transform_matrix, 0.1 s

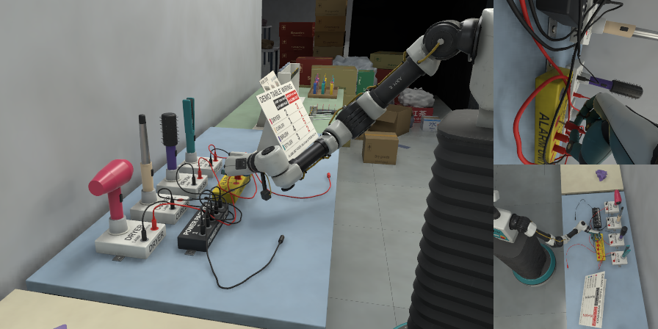R 221 -738 869, -71 -53 -47, 58 -81 4, 1, tips 18 35 106, 19 56 108, 6 45 62, -10 43 56, -22 42 51. Base. Camera 1300 19 1379, -78 -52 -34, -55 83 0
matrix: 0.400 0.584 -0.706 0.221 0.249 -0.811 -0.530 -0.738 -0.882 0.036 -0.470 0.869; gripper: 0.001; thumb: 0.018 0.035 0.106; index: 0.019 0.056 0.108; middle: 0.006 0.045 0.062; ring: -0.010 0.043 0.056; little: -0.022 0.042 0.051
base: 0.000 0.000 0.000

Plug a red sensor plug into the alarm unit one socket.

matrix: 0.400 0.585 -0.706 0.221 0.249 -0.810 -0.530 -0.738 -0.882 0.036 -0.470 0.865; gripper: 0.000; thumb: 0.018 0.041 0.103; index: 0.020 0.049 0.104; little: -0.021 0.042 0.051
base: 0.000 0.000 -0.001
